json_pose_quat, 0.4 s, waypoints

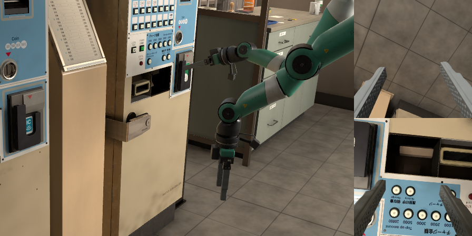R 449 -542 394, 77 -50 -39, 55 84 0, 80. L 389 77 161, 0 0 -100, 0 100 0, 80. Base. Camera 624 1404 804, -6 -95 -31, -100 4 7
{"right": {"position": [0.449, -0.542, 0.394], "rotation": [0.528, 0.237, 0.800, -0.157], "gripper": 0.080}, "left": {"position": [0.389, 0.077, 0.161], "rotation": [0.001, 0.000, 1.000, 0.000], "gripper": 0.080}, "base": [0.000, 0.000, 0.000]}

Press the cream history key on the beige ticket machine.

{"done": true}
